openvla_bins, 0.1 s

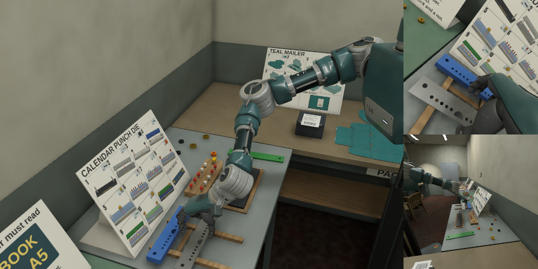R -14 281 1075, 1 88 48, -94 -16 31, 66, tips 15 6 124, 24 87 125, 6 89 125, -10 41 66, -21 39 59. Base. Camera 1632, 0 -87 -49

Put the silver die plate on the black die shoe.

128 131 130 128 128 128 181 128 128 128 128 128 128 128 128 128 128 128 128 128 128 128 128 128 128
